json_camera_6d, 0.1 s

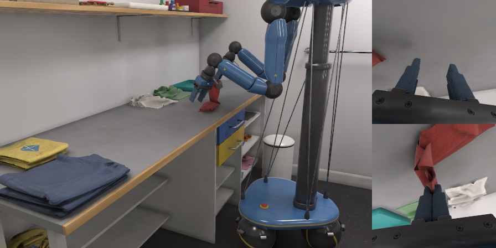R 183 -268 1973, -46 79 41, -56 11 -82, 6. L 53 -129 1671, -39 80 46, -73 4 -68, 50. Base. Camera 1273, -2 -96 -29
{"right": {"position": [0.183, -0.268, 1.973], "rotation": [0.690, 0.610, -0.390, -0.558, 0.106, -0.823], "gripper": 0.006}, "left": {"position": [0.053, -0.129, 1.671], "rotation": [0.565, 0.597, -0.569, -0.728, 0.037, -0.684], "gripper": 0.050}, "base": [0.000, 0.000, 0.000]}

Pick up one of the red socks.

{"right": {"position": [0.170, -0.258, 1.952], "rotation": [0.755, 0.571, -0.323, -0.489, 0.162, -0.857], "gripper": 0.003}, "left": {"position": [0.053, -0.129, 1.671], "rotation": [0.565, 0.597, -0.569, -0.729, 0.038, -0.684], "gripper": 0.050}, "base": [0.000, 0.000, 0.000]}
